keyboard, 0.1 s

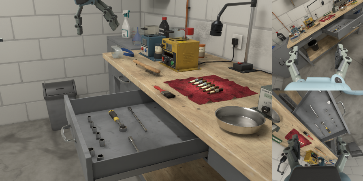R -125 109 848, 22 96 17, -95 17 27, 104. L -733 248 1348, 99 17 -1, -9 43 -90, 104. Camera 557, 0 35 94, 100 1 0

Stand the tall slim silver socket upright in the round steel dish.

R> d3 f8 s7 k1 e3 j2 x24
